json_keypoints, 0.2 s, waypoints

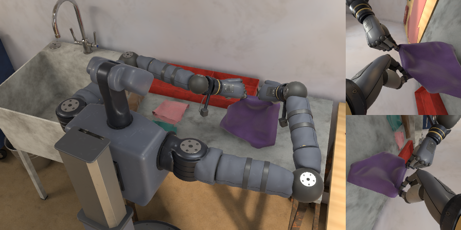R 529 -347 232, 71 -6 -70, -1 100 -10, 0, tips 17 41 123, 21 55 125, 7 45 63, -10 43 56, -22 42 51. L 529 -219 201, 70 -6 -71, -14 97 -22, 0, tips 16 -41 122, 16 -55 124, 7 -45 63, -10 -43 56, -22 -42 51. Base. Camera -539 -555 1141, 62 38 -68, 48 -88 -6
{"right": {"points": [444.1, -338.8, 316.6, 529.0, -356.5, 233.0, 528.9, -336.6, 231.0], "thumb": [17.1, 40.7, 123.1], "index": [20.6, 54.6, 125.0], "middle": [6.7, 45.1, 62.6], "ring": [-10.2, 42.8, 56.1], "little": [-22.0, 41.7, 50.8]}, "left": {"points": [444.2, -211.3, 286.3, 527.3, -209.2, 199.3, 530.1, -228.5, 203.7], "thumb": [15.5, -40.7, 122.3], "index": [16.4, -54.9, 123.7], "middle": [6.5, -45.0, 62.7], "ring": [-10.0, -42.7, 55.7], "little": [-21.9, -41.7, 50.8]}, "base": [0.0, 0.0, 0.000]}

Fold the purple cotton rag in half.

{"right": {"points": [440.7, -339.9, 312.2, 523.6, -355.8, 226.3, 523.4, -335.9, 224.8], "thumb": [17.2, 56.0, 117.2], "index": [19.5, 38.7, 117.4], "middle": [6.7, 45.1, 62.5], "ring": [-10.7, 42.4, 55.7], "little": [-21.6, 41.7, 50.8]}, "left": {"points": [442.3, -213.0, 285.3, 524.1, -208.9, 197.1, 526.9, -228.3, 201.1], "thumb": [16.8, -52.9, 117.6], "index": [18.4, -40.8, 117.5], "middle": [6.5, -45.0, 62.5], "ring": [-10.5, -42.3, 56.2], "little": [-21.5, -41.7, 50.8]}, "base": [-0.1, 0.0, 0.000]}
